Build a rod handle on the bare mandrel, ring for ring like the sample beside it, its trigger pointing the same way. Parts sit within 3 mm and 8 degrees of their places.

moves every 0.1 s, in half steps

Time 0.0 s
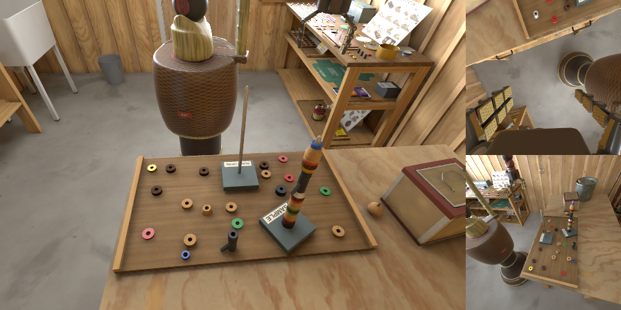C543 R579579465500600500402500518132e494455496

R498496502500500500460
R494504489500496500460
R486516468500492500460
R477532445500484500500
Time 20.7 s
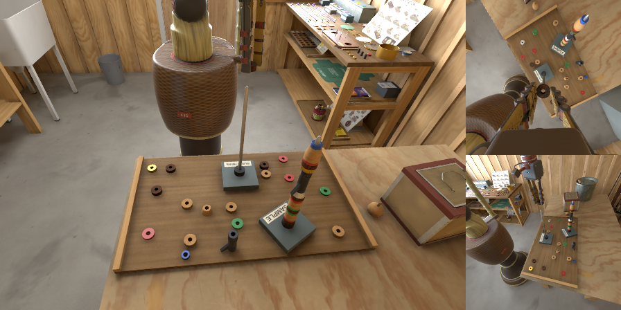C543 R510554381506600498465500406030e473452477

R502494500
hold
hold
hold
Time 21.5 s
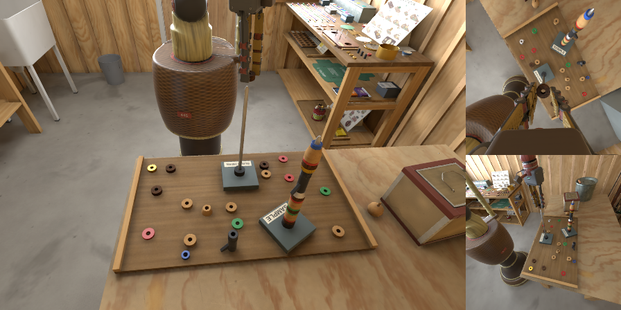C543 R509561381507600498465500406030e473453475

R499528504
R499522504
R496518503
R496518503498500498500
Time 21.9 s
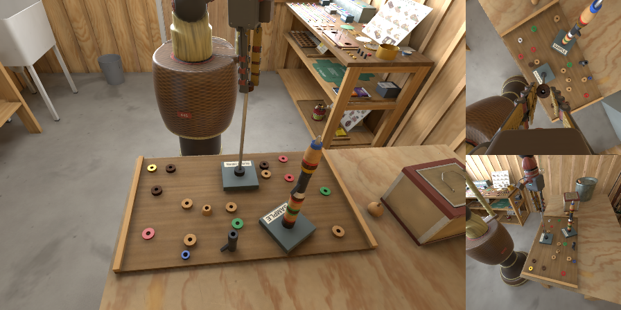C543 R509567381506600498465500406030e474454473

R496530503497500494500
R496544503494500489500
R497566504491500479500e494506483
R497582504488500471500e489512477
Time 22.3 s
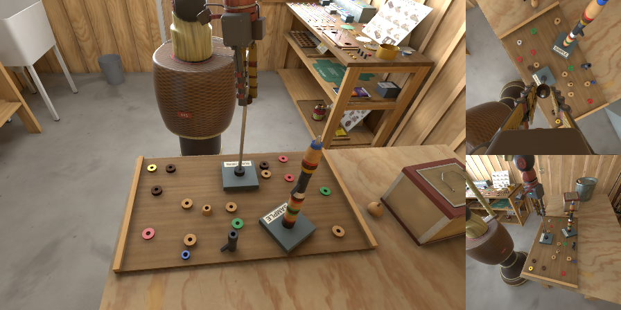C543 R509578381515599495465500406030e473455471

R497594504487500465500e486520468
R497600504488500467500
R497600504491500479500
R499602504495500491500
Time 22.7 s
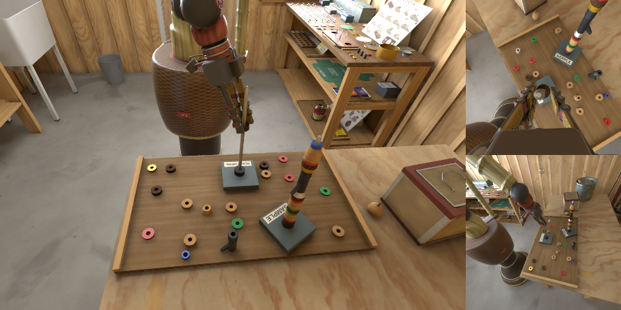C543 R508600381536593487465501406031e470461463

R501604504
R501602504
R499598504
R499594504
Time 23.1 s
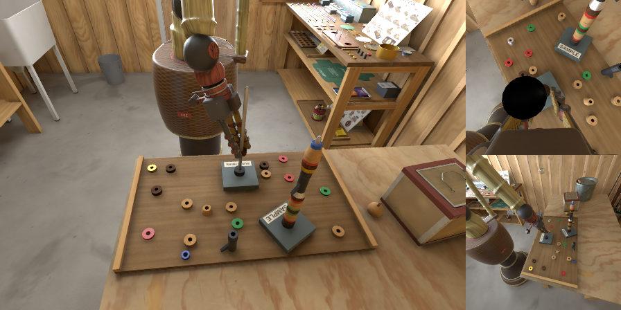C543 R508623382536592487465500406031e472473450

R499576504
R498552502
R498532502
R500518502500500500511
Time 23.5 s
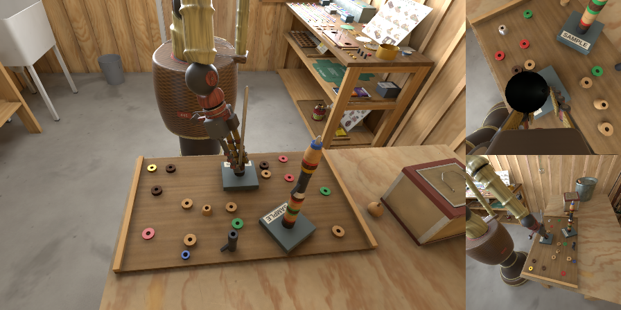C543 R508636382537592486465500406031e473482444

R501508504
hold
hold
R500498502
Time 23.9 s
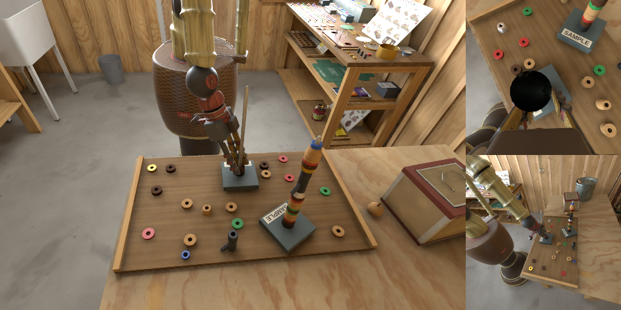C543 R508638382536592486465500406038e474484443

hold
hold
hold
R479482509500500498504
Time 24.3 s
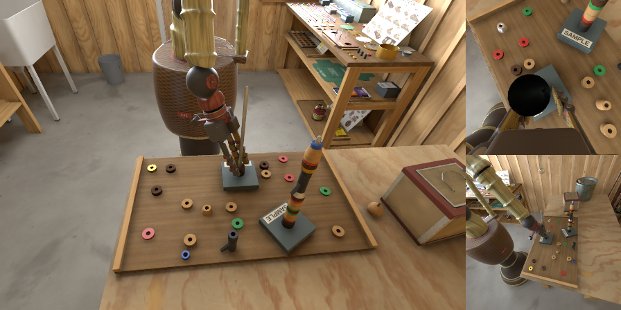C543 R508638382536592487465500406042e474483443

R460468517500500500500
R450460533500500502500
R454460546501500504500
R477466557503500508500
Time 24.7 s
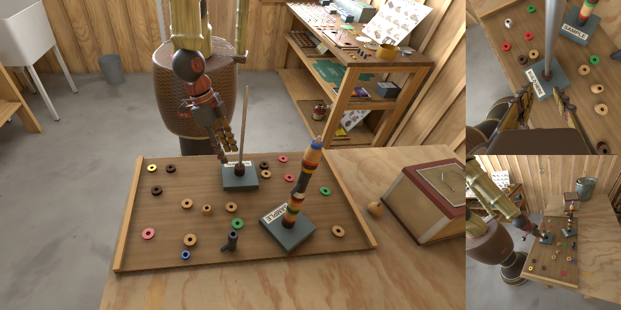C543 R498630389535593486465500406046e468477451

R510476559504500512500
R549486552506500513500
R576492542508500515500
R592500522508500517500
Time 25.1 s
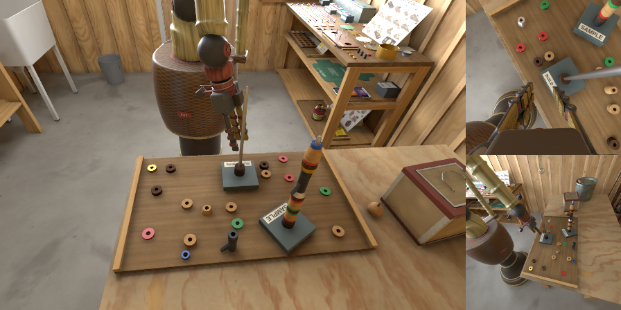C543 R510627399525596490465500406046e476470456

R595506504506500517500
R595510488506500517500
R592512478508500515500
R588514464506500513500
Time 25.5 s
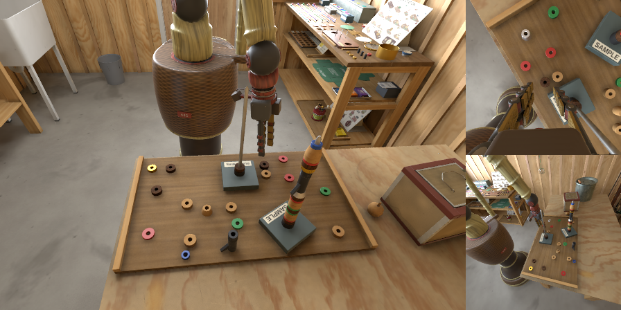C543 R532630395512599496465500406046e494472448

R583516457504500512500
R576516452503500508500
R566516451
R545514462500500500500
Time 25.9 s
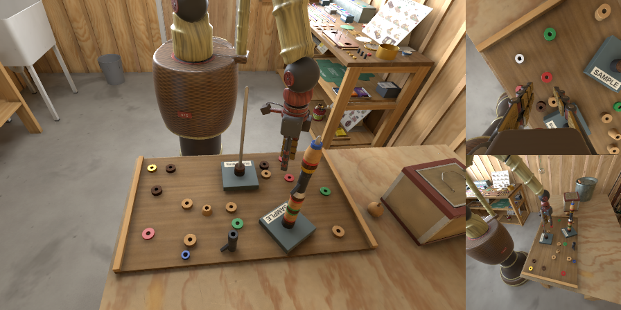C543 R548635384506600498465500406046e506482441

R527508476
R513504488
R505500495
hold
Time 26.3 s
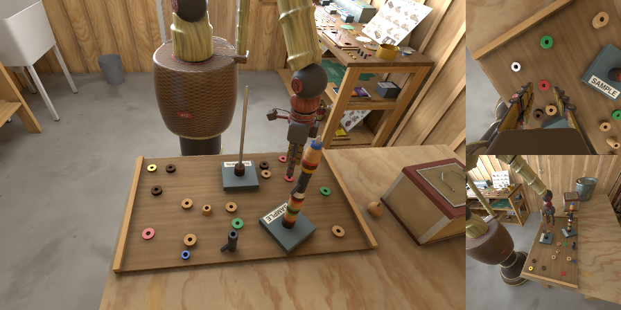C543 R551636381506600498465500406046e509485438

hold
R498498502
hold
R498500502
R500512502
R502528500
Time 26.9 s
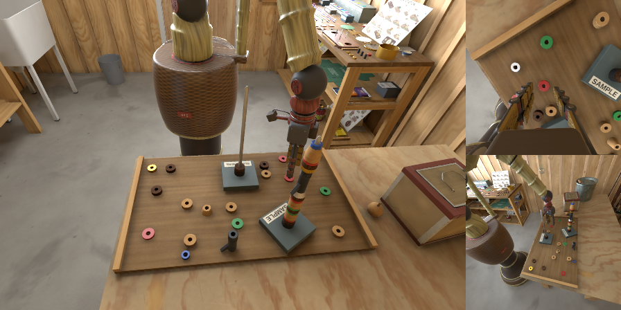C543 R551638381506600498465500406046e510487438

R504538499
R502536500
R499526504
R498514502498500498481
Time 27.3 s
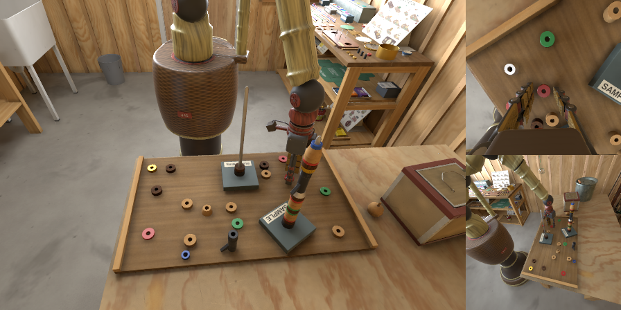C543 R552646381506600498465500406046e512492434

R498506502
hold
R498504502
hold
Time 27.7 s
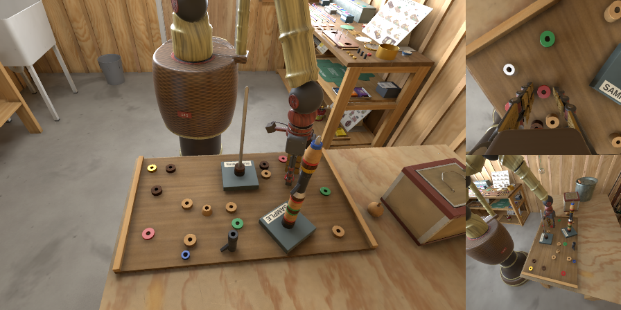C543 R552647381507600498465500406043e512493434

hold
R496502499498500500500
R496502499
hold
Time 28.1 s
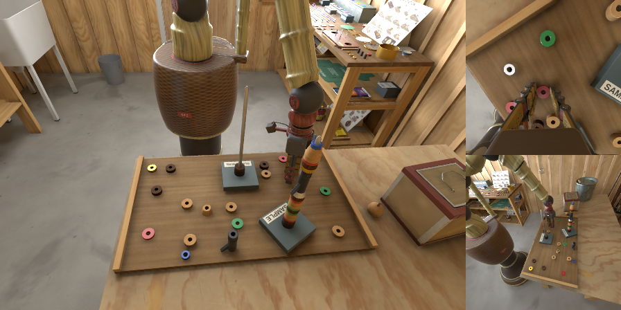C543 R552647381507600499465501406031e512493434

R498502502498500500494
hold
hold
R494476501
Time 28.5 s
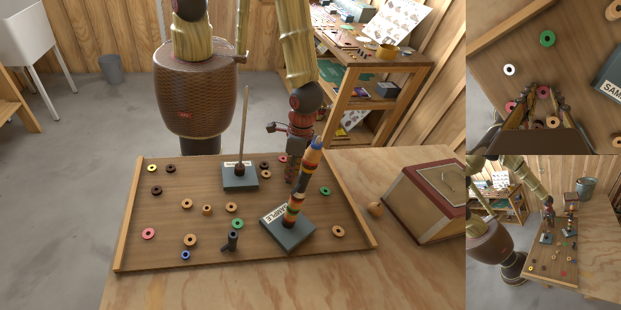C543 R552647381506600498465501406031e512493434

R490448501
R482416500
R474398503
R472390502500500500500
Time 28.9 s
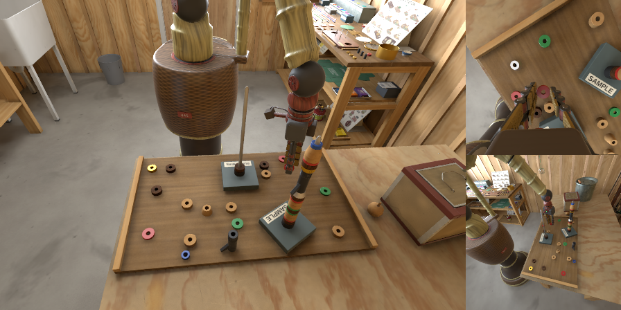C543 R548632381507600497465500406031e506482440

R472394500
R470396500
R470394500
R466394500
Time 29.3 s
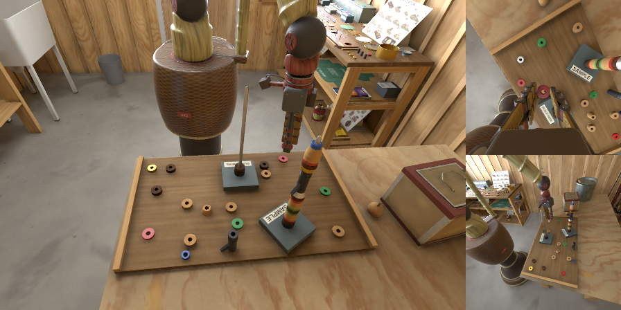C543 R542610381507600497465500406031e497469450

R464394501
R462394501
R458398501
R452400500
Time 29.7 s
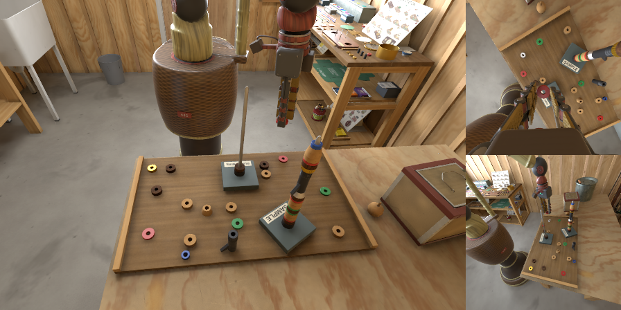C543 R534588381507600497465500406031e488460460

R448402501
R444404501
R440408502
R436414502
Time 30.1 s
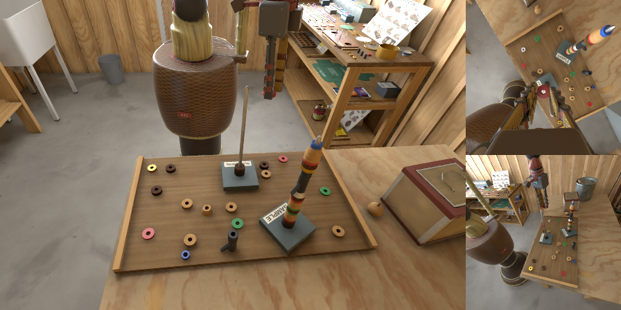C543 R522568381507600497465500406031e479453470

R436422502
R450442503
R466464500
R480480501
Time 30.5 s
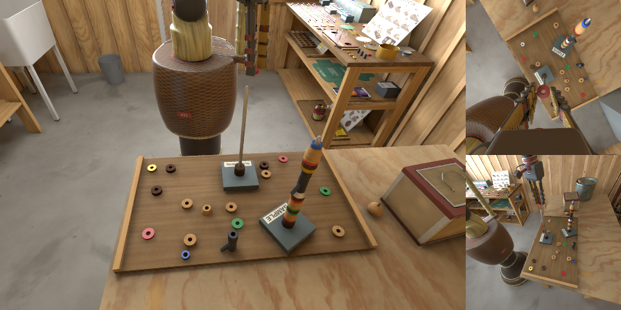C543 R512556381507600497465500406031e474450475

R490488501
R494492503
hold
hold
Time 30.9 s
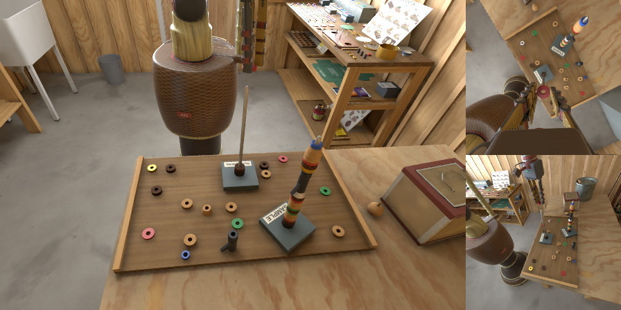C543 R511554381506600497465500406031e473450476

hold
R497520504
R495540505
R494544503
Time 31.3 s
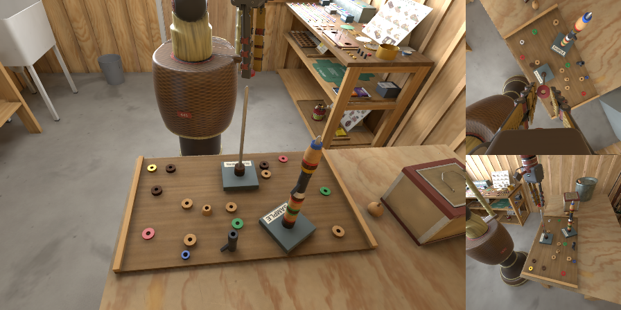C543 R510559381506600498465500406031e474451475

R496532503
R499526504
R499520504
R499516504
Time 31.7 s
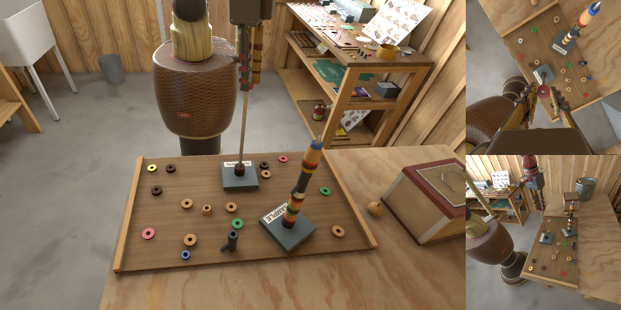C543 R510566381506600498465500406031e474452472

R498518502
R496528503497500494500
R496540503496500488500
R495560505493500481500
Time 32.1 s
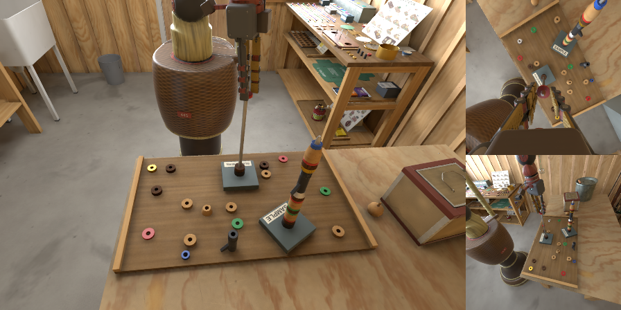C543 R510573381510599496465500406031e474453471

R495578505488500471500
R495590505488500467500
R495594505488500469500
R494596503491500479500
